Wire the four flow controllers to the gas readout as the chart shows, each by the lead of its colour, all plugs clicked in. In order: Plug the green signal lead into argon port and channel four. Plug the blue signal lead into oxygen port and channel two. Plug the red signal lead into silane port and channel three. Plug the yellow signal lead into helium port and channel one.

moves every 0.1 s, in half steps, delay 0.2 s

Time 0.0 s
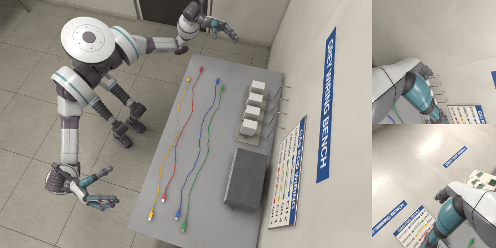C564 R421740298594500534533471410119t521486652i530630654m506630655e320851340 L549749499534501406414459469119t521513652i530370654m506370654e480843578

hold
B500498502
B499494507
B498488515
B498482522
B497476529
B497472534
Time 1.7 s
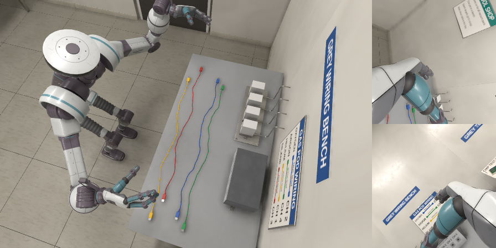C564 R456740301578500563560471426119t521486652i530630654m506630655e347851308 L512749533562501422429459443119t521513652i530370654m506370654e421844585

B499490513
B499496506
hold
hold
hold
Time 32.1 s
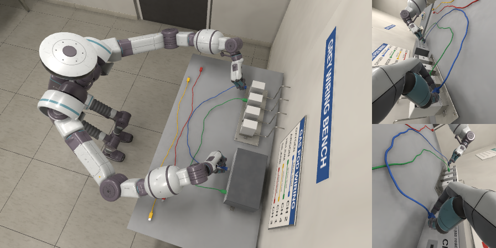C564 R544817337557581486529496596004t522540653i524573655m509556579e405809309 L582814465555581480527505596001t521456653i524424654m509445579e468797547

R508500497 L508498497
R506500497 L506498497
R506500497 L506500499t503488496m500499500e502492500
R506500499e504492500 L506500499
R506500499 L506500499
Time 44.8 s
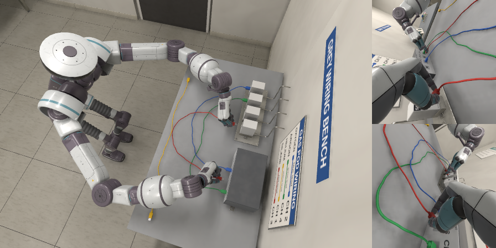C564 R537816323554583486529497596002t521542653i524573655m509556579e398806302 L560813400552584483528503596003t521459653i524428655m509444579e477796519

L506502497t502494499i501506498
Lt502495499i501505499
hold
hold
Lm500500501
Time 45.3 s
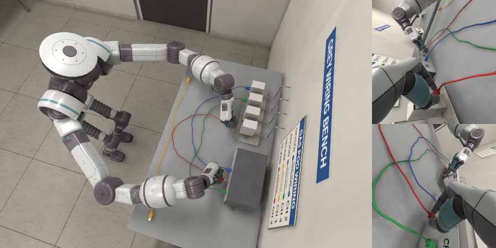C564 R538817322554583487529497596002t521542653i524573655m509556579e399805303 L561814399552584483528503596004t522460653i524427655m509444579e477796517

hold
R502500500
R504500500500502500500 L504500500498500500500
R504500500502502498500 L506498499496500502500
R506500497502502498500 L508498497496498502500
R508500497502502500500 L510500497496498502500
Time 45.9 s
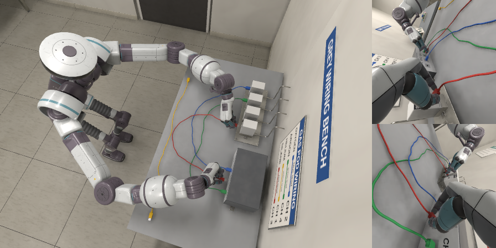C564 R539817322555583486530496595002t521542653i524573655m509556579e399806304 L562814399552584481528504596004t522460653i524427655m509444580e477796517

R510498497502502500500 L510500497
R508500499 L510500499
R506500497 L508498497
R506500497 L506500497
R506500497 L506500497
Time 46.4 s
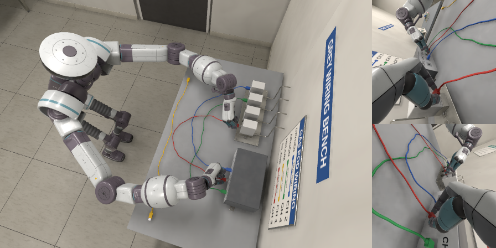C564 R541817321555583487531495595002t521542653i524573655m509556579e401805305 L565814398551584480527506596004t522460653i524427655m509444580e477796515

R506500499 L506500497
R506500499 L506500497
R506502499 L504500500
Li500506498
L504502500t500495499
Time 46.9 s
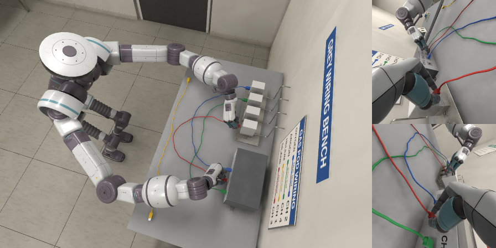C564 R542817321555583487531495595002t522542653i524573655m509556579e402805306 L566813398551584481527506596004t523460653i524427655m509444580e477796513

Lt500494499
R502502498 Lt500493498i501507498m500500499
R504502498t503517494i503482493 Lt501488496i502511496
R506502497t503521493i504479492 L506502499t501482494i503517494
R510502497498498500500t503522493i504478492 L510502499502502500500t501482494i503518493
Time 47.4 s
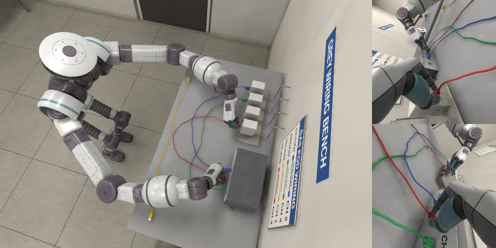C564 R542817321555583487531495595002t522542653i524573654m509556579e402805306 L566813398551584481527506596003t523460653i524428655m509444579e477796513

R512504497 L512502499t501482494
R512504497498498500500 L514504497502502500500t501480493i503520492
R512506495 L514506497t502479493i504521492
R514506495498498500500 L514506497t501479493
R515508494 L515508494500500498500
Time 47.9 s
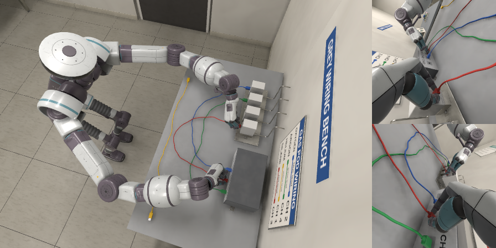C564 R544817321555582487529496596002t523542653i525573655m509556579e404804307 L567813398551584481528505596002t523459652i525428655m509444579e478795511

R517510494 L517510494
R517512494 L517512494
R519512494 L519512494
R517512494 L520510496
L516508496
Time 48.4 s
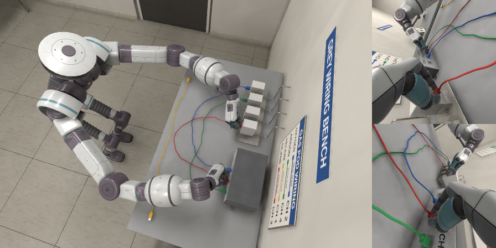C564 R545817320555582487528497596002t524542653i525573655m509556579e406803309 L569813397551584481528505596002t524459653i526428655m509445579e478795509

R515512494 L516510496500500500500e503494494
Le504492496
hold
hold
R510508497 L510508497
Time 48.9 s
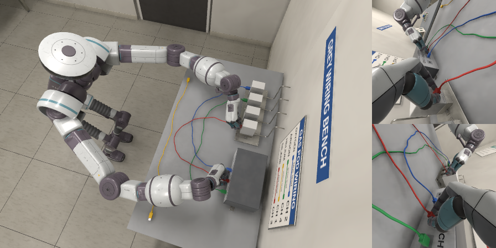C564 R545816320555582486528497596002t525542653i525573655m509556579e407803309 L569813397551584481529504596002t524459653i526428655m509445579e478794509

R504506500 L504504500
R500502500 L500502500
R498500500t500517495i502483494 L498500502t500484495i502517494
Rt500506498i500494498 Lt500495498i500506498
R502500500t501500500i501500500 L502500500t501500500i500500499
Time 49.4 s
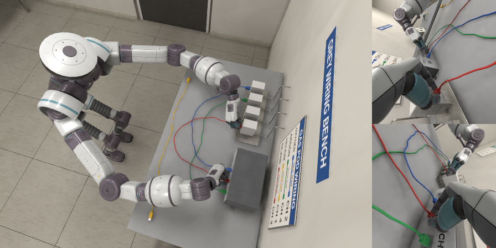C564 R545816320555582486529497596002t524542653i525573655m509556579e406804308 L569813397551584481528504596003t523459653i526427655m509445579e478794511

Rt501499500i501500500 Lt501501500i500500499
Rt501499500i501500500 Li501500500
Rt500499500i499500500 Lt500501500i501500500
Rt500497500i499503500 Lt500503500i500498500
Rt499493500i498508499m500499504 Lt499508500i498492500m500501504
Rt498492500i498509499m500498508 Lt498508500i497490500m500501508
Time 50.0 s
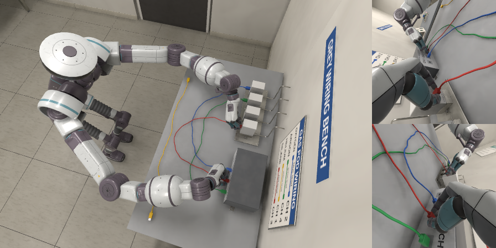C564 R545816320555582486528497596006t524539653i525576655m509556579e406804308 L569813397551584481528505596007t524462653i526425655m509445579e478794510

Rt498495500i499506500m500498509 Lt498504500i498493500m500502509
Rm500500508 Lm500500508
R498498500t499500500m499501506 L498498500i499500500m500500506
R490492503500502500500m500500503 L490492505m500500503
R478484502500504500500m500501502 L479482512500496500500m500499502
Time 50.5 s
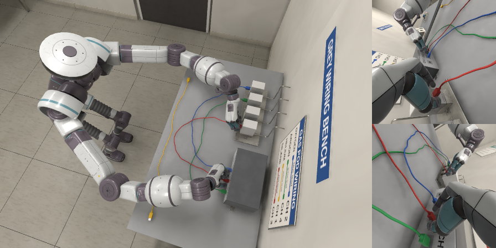C564 R545816320555582486529497596017t522532653i523584655m509554591e406804308 L568813397551584481528505596017t522468653i523415655m509446591e478794510

R462476500500508500500e463496470 L462474524500490500500m500499501
R447472493500514500500 L450470539500484500500
R432470485500522500500 L441470554500474502500
R421476478502528500500 L436476565500468502500e481486592
R421482474502532500500 L439480569500464502500e477484591
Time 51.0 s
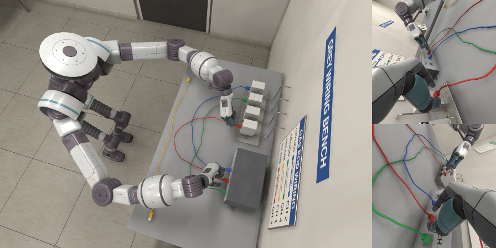C564 R534810319553582480539497592017t522532653i523584655m509555592e394803299 L558807406553584488516504599017t522468653i523416655m509446592e476793525

R423486472500532500500 L443482568500464502500e476484581
R426488469500532500500 L447484566498464502500
R430494467502534502500 L449490566500462502500
R432494467502534500500 L449494568500462502500
R430496467500534500500 L449496568500464502500
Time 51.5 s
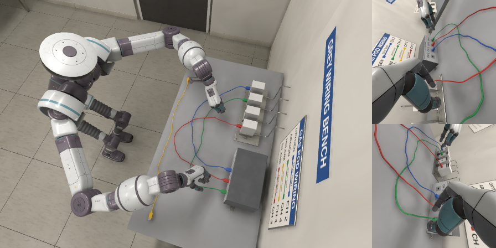C564 R512807310544582465566497575017t522532653i523584655m509555592e372802288 L542802425554584506482505598017t522468653i523416655m509445592e469790546

R428496467500534500500e433480477 L449498570500464502500
R428498467500534502500e431478479 L449500570502462502500
R428502465500534502500 L449504570502462502500
R428504463500534502500 L449508570502462502500
R428504463500534500500 L449514572502462504500e480494536
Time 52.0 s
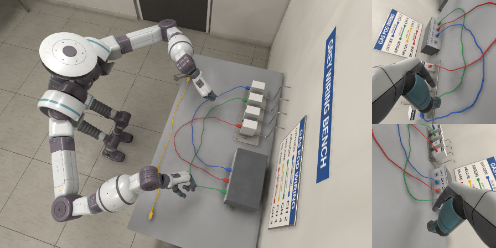C564 R491806299529583452588496547017t522532653i523584655m509555592e353798281 L527802446548584525447505585017t522468653i523416655m509445592e463789560

R426506463498534500500 L449516572502462504500e479492534
R426508464498534502500 L447520572502462502500e479496530
R426510464500534502500 L447522574502462502500e477500533
R426512463500534502500 L447528574502462504500e477504533
R428514463500534502500 L449530574502462504500e479504526
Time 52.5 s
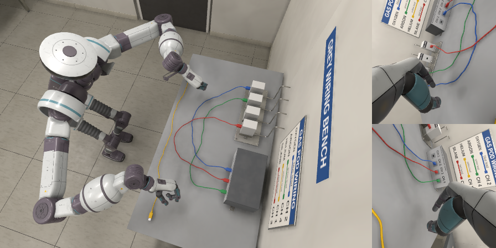C564 R470808289513582445598496518017t522532653i523584655m509555592e335793279 L512807467536585539421505561017t522468653i523416655m509445592e456788571

R434518467500534502500 L453530569502462504500e480504524
R441518470500530502500 L458530563502464502500
R451520475498526502500 L465532552502468502500
R462520480498524500500 L472532543502472504500
R472522485500520502500 L479528530502478504500
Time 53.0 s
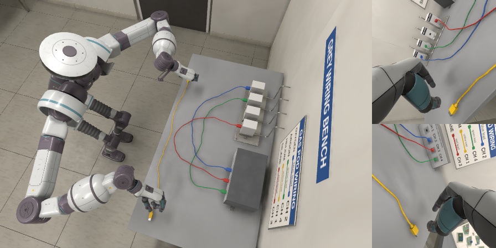C564 R454813282498583444600496492017t522532653i523584655m509555592e322788278 L500814483522585547407505536017t522468653i523416655m509445592e449790578

R481520490500514502500 L486526520502482504500
R491518495500510500500 L493522511502488502500
R496516498500508500500 L499518506502492502500
L500510502
L500504500500498500500
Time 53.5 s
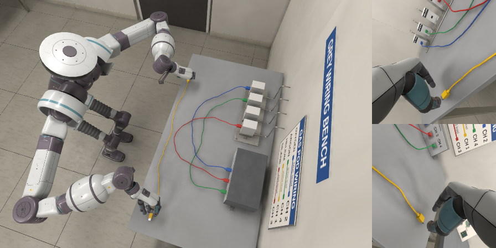C564 R449818279491583444598496479017t522532653i523584655m509555592e321788278 L496820488514585551403503522017t522468653i523416655m509445592e448792579

hold
hold
R500508500 L500506500
R500518500 L500516498
R498528502 L500524498
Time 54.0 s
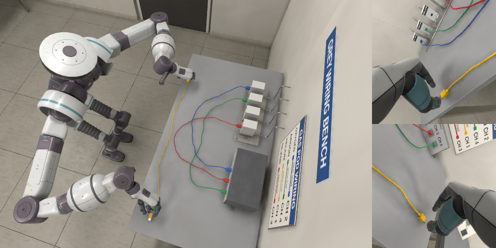C564 R449818279491583444598497479017t522532653i523584655m509555592e321788278 L496821488514585551402503521017t522468653i523416655m509445592e449793578

R498532502 L500528498
R498530500 L500526500e496502504
R500526500t500502500i500498500 L500524500i500502500
R500518500t500505500i500494500 L500516500t499497500i500505500
R500512500 L500512500
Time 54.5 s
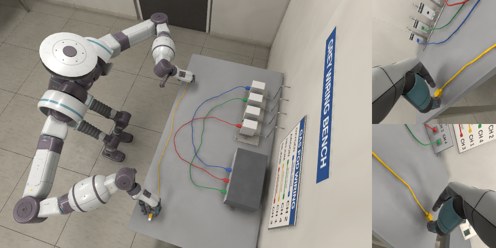C564 R449826279491583444598497479017t522532653i523584655m509555592e320789279 L496828488514585551402503521017t522468653i523416655m509445592e448795579

Rt499505500i500494500 Lt500497501i501505500
Rt499504500i500494500 Lt500497501i501505500
Rt500505500i501494500 Lt500497500i500505500
Rt500505500i501494500 Lt500495500i500505500
Rt500501499i500498499 Lt500494500i500505500
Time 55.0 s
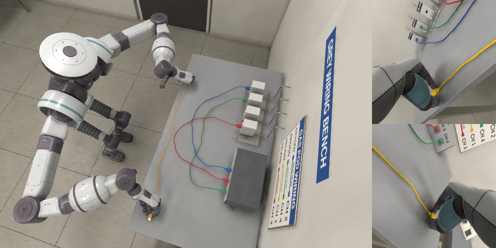C564 R449828279491583444598497479005t521539653i524575655m509555592e319789279 L496829488513585551402503521009t521464653i524424655m509445593e448795579

Rt501506498i501493498m500500499 Li501505500
Rt501511496i502488496m500499496 Lt501497499i501503499
Rt501514496i502486495 Lt501493497i501508497m500500497
R500500502m500500496 L500500500500502502500t501494498i501507498m500501496
R502492504t502514496m500500496 L502490498i501506498m500500496
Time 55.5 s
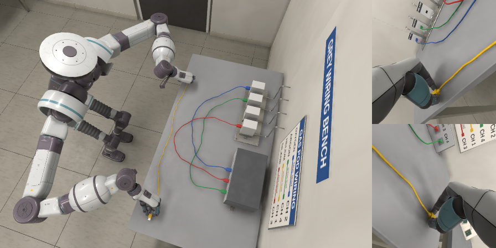C564 R449828279491583444598497479002t521541653i524573655m509554589e319789279 L496829488514585551402503521004t521460653i524427655m509445592e448795579

R509482507500496500500i502487496m500500496 L505480493500506500500m500500496
R518472514500490500500m500500496 L512470485500512500500m500500496
R525466524500486500500 L518462480500516500500m500500496
R536464532500480500500m500500496 L525458473500522500500
R544466540500474500500e536506500 L531462467500528500500m500500496
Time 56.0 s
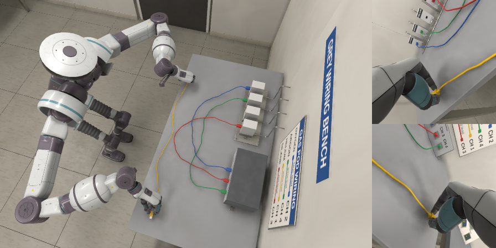C564 R452822283494582444599497485002t521541653i524573655m509554583e322790278 L498823485517585550404502529004t521461653i524428655m509446585e449793578

R555468549500470500500m500500497e542510500 L536464460500532500500t501493498
R560472552500468500500m500501498e548512501 L540466458498536498500t501492498i501507498m500500497
R562478556500466500500e546518501 L540472458498538498500t501490497i501509497m500499497
R562480556500464500500 L540476460498538500500t502489497i502510497
R562484554502464500500 L542476457498538500500t502488497i502512496
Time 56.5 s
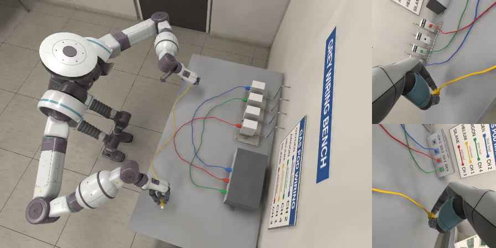C564 R467814296509582444599497513003t521541653i524573655m509555579e334794279 L509814474531585543417502556003t521460653i524428655m509445580e451790576

R562486554502464498500 L542478457498536500500t502487497i502513496e506492495
R564490556502464498500 L544482455498536498500e507492491
R564490558500464500500 L544486455498538498500
R566492557500464500500 L546488455498538500500
R569494559502464500500 L546490455498538500500
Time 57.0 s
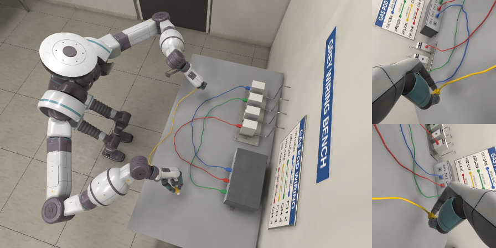C564 R485810311527582450589498545003t521541653i524573655m509555579e350799281 L521808461544585530441502581003t521459653i524428655m509445579e453788573

R570496559502466498500 L547492453498538500500
R571500561502466498500 L547494453498538498500
R573502561500464500500e573510525 L549496453498538498500
R575502563500464500500 L551500452498538500500
R575506563500466500500 L551504450498536500500e526502459
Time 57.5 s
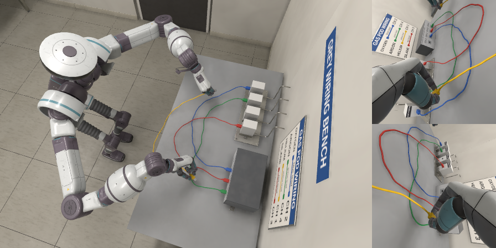C564 R507810330543583463567498574003t521541653i524573655m509555579e369803287 L535806447551585511476502597003t521459653i524428655m509445579e458790566

R575508561502466498500 L553506448498536500500e527502455
R576510558502468498500 L555506448500538500500
R576510554500470498500 L559510448500536500500
R573512547500474500500 L561514449498534498500
R568514537500478500500 L561516451498530498500
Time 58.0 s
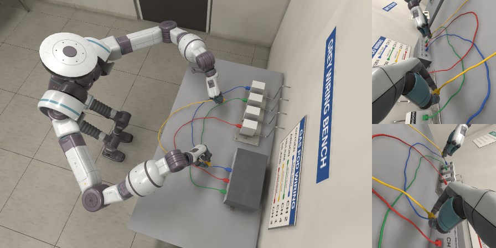C564 R526812345552582477545497589003t521541653i524573655m509555579e391806298 L549808434551586495506502600003t521459653i524428655m509445579e467791552

R563514526500482498500t503514496 L558514458500524500500
R556512516500486498500 L553512464500518500500e523500435
R545512507500490500500 L546512475500512498500e517498450
R537512504500494500500 L536512482500506498500e512500461
R528508501 L527510489500502498500
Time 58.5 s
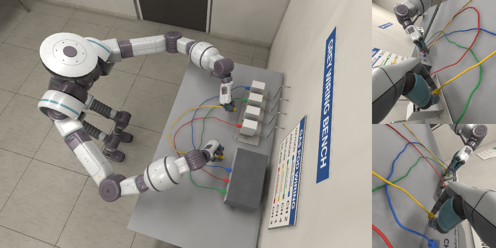C564 R542815352554583486530497595003t521541653i524573655m509555579e406806309 L564812423549586483527503596003t521459653i524428655m509445579e474793534

R518506498 L519506492t503490497i502511496
R508502497 L510502497t503494498i501507498
R502500498 Lt502495498i500505498
Lt501495499
Lm500500501
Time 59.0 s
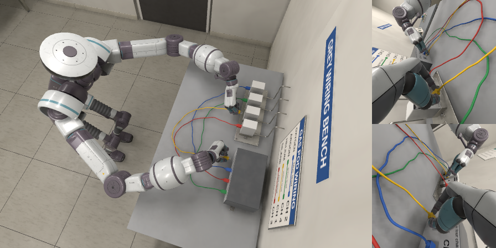C564 R547817351555583486529497596003t521541653i524573655m509555579e410806312 L568813421549585483528503596004t522460653i524428655m509445579e475793529

hold
R502500500 L502502500
R506500497502502498500 L504502498
R508500497504504498500 L508500497
R508500495504504498500 L508500497500498500500
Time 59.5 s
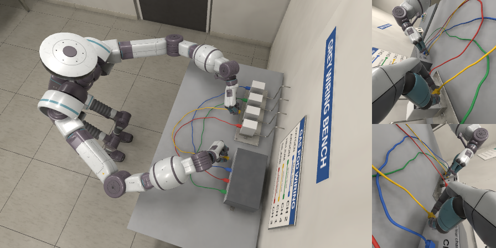C564 R548817351555582486530496595003t521541653i524573655m509555579e410806312 L569814421549585483528503596004t522461653i524427655m509445580e475793529

R508500495 L508500497
R510500497502500500500 L508500497
R510500499 L508500499
R508500499 L508500499
R506500499 L508500499
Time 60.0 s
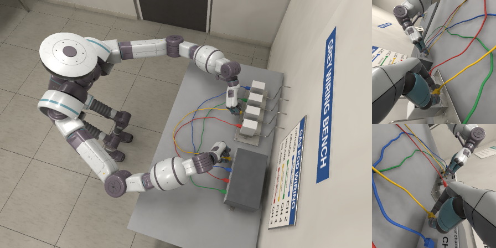C564 R550817350555582488531494595003t521541653i524573655m509555579e411807313 L571814420550585483527503596004t522461653i524427655m509445580e476793527

R506500497 L506500497
R506500497t504514496 L506500497
hold
R504502498
L504502500t500493498i501507498
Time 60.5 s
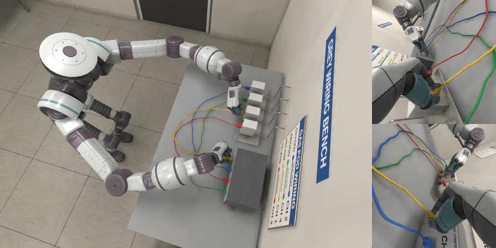C564 R551817350556582488531494595003t522541653i524573655m509555579e412806314 L572813420550585483527503596004t522461653i524427654m509445580e476793525

Lt500491498i501508498m500500499
Lt500490497i502510497
Rt502516495i502484494 Lt500486496i502513496
R506502497t503522493i504479492 L506502497t501479493i503520492
R508502497498498500500i504478491e504490502 L508502497t502478493i504522492
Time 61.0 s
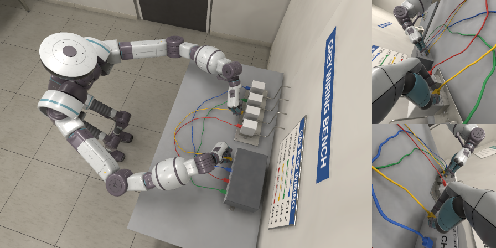C564 R551817350556582488531494595003t522541653i524572655m509555579e412806314 L572814420550585483527503596003t522460653i524428655m509445579e476793525

R510502497t503523492 L510502495502500498500
R512504495 L512504495i504522492
R514508495498498500500 L514506495502500500500t501477492
R514506495 L514508495
R514508495 L516508494
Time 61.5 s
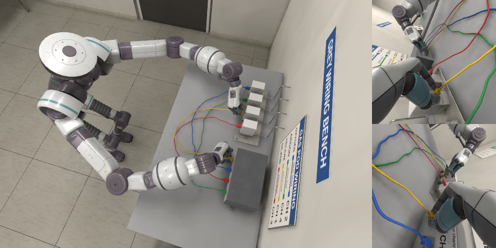C564 R552816350556582487529495596002t523541653i524572655m509555579e413805315 L573813419550585484527502596003t523460653i527429655m509445579e476792523

R515510494 L518510496
R517512492 L517510494
R519512492t500522493 L519512494
R521512492 L521512494
hold
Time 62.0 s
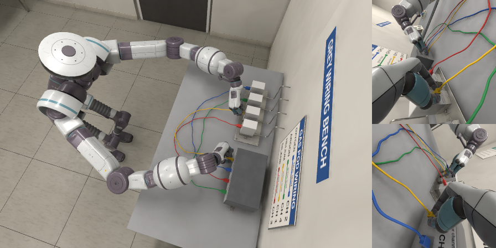C564 R553816349556582487529495596002t524542653i524572655m509555579e414804316 L574813419550585484527502596002t524459653i527429655m509445579e477792521

R515510494 L516510496
hold
hold
R510508497 L510508497
R504506498 L504506500
R500504500 L500504500
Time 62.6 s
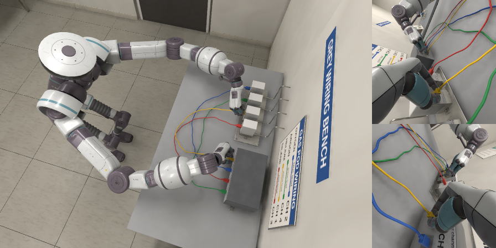C564 R554816349556582487529496596002t524541653i525572654m509555579e415804317 L575813419550585484527502596002t524459653i527429655m509445579e477792521

R498500502t500517495i503483494 L498502500t500483495i501517494
Rt501506498i501494498 L500500500t500494498i500506498
R502500500t501500500i500501500 L502500500t501500500i501500500
Rt501500500 Lt501501500i501500500
Rt501500500 Li501500500
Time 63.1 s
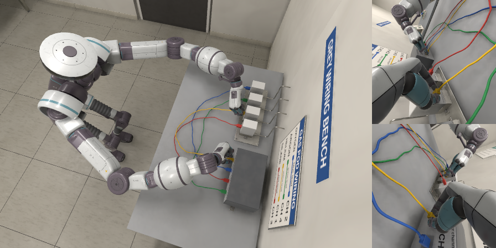C564 R554816349556582487529495596004t523540653i525572655m509555579e414804316 L575813419550585484527502596004t523460653i526428655m509445579e477792522

Rt500499500i500500499 L502502500t500501500i500500499
Rt500497500i500502500 Lt500503500i499497500
Rt499493500i499508500m500500502 Lt499507500i498491499m500501504
Rt498493499i498510500m500497505 Lt499508500i497489499m500501508
Rt498496500m500499508 Lt498504500i497493500m500502509
Ri499503500m500500508 Lt499500500m500500508
